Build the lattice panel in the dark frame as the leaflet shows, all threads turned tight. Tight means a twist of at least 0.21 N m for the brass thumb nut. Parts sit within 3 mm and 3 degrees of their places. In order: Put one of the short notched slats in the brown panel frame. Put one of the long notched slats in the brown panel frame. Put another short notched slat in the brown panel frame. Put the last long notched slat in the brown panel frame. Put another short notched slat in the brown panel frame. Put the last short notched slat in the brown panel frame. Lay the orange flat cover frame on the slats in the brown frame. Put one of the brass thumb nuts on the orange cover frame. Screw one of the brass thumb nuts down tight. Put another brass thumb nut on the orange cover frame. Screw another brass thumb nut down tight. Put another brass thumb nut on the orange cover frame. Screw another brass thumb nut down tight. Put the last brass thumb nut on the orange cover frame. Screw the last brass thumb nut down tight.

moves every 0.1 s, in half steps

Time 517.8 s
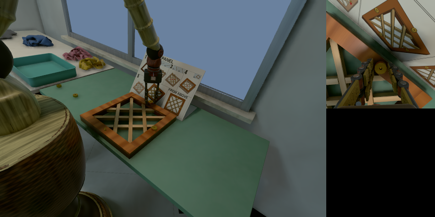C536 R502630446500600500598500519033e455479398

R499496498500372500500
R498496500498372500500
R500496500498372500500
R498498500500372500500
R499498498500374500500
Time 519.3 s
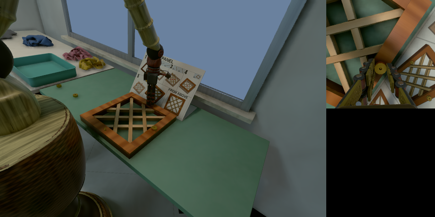C536 R502630446500600499518501598027e455479398

R499496498500628498500
R499496498502628500500
R499496498502628500500
R499496496502628500500
R499496498500628500500
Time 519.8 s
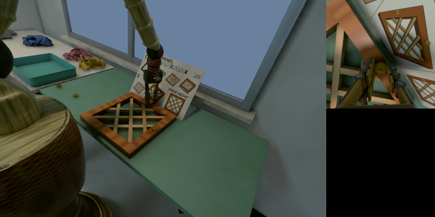C536 R502630446500600500596500527026e455479398

R499496498500628500500
R499496498500628500500
R499496498500628500500
R499496498502628499500
R499496498502628499500
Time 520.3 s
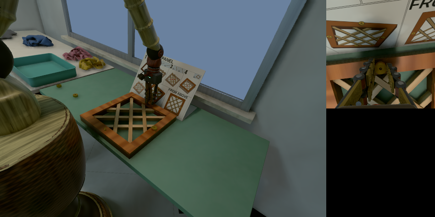C536 R502631446500600500566500424026e455479398

R499494498500628500500
R499494498500628500500
R499494498502628500500
R499494498502628500500
R499494498502628500500
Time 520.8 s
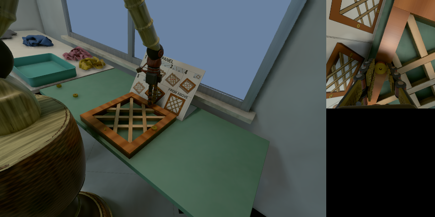C536 R502631446500600499460499408026e455480398

R499494498502628499500
R499494498500628498500
R499494498500628498500
R499494498502628500500
R499494498502620499510
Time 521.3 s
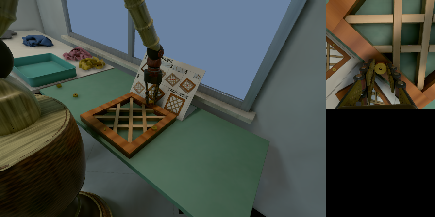C536 R502631446500600500400500496026e455480398

R499494498500584498507
R499494498500542500500
hold
hold
hold
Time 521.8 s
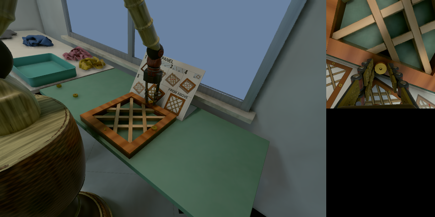C536 R502630445500600500403500524033e455479397

hold
hold
hold
R499496498500450500500
R499496498500402500500
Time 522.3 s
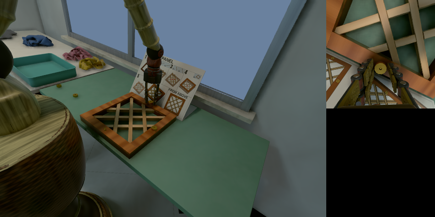C536 R502630445500600500400500502033e455479397

R499498498498376500500
R500498500498372500500
R498498500500372500500
R499496498500372500500
R499496498500372500500
